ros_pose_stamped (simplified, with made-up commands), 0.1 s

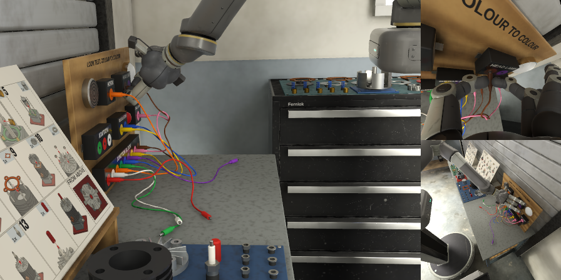R 757 -32 245, 78 -41 -47, -10 -82 56, 4, tips 0 -16 158, 30 114 165, 0 11 159, -30 114 165. Base. Camera 275 1131 411, 22 -94 -24, -97 -22 -3
pose: {position: {x: 0.7572, y: -0.0325, z: 0.2454}, orientation: {x: 0.854, y: 0.085, z: 0.426, w: 0.285}}
gripper: {position: 0.0037}
thumb: {thumb_x: 0.0000, thumb_y: -0.0156, thumb_z: 0.1577}
index: {index_x: 0.0303, index_y: 0.1142, index_z: 0.1655}
middle: {middle_x: 0.0000, middle_y: 0.0114, middle_z: 0.1593}
ring: {ring_x: -0.0303, ring_y: 0.1141, ring_z: 0.1649}
base: {forward: 0.0000, left: 0.0000, turn_left: 0.000}

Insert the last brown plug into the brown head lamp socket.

pose: {position: {x: 0.7585, y: -0.0330, z: 0.2463}, orientation: {x: 0.854, y: 0.085, z: 0.426, w: 0.285}}
gripper: {position: 0.0000}
thumb: {thumb_x: 0.0000, thumb_y: 0.0063, thumb_z: 0.1421}
index: {index_x: 0.0303, index_y: 0.1062, index_z: 0.1705}
middle: {middle_x: 0.0000, middle_y: -0.0212, middle_z: 0.1345}
ring: {ring_x: -0.0303, ring_y: 0.1061, ring_z: 0.1699}
base: {forward: 0.0002, left: 0.0000, turn_left: 0.000}
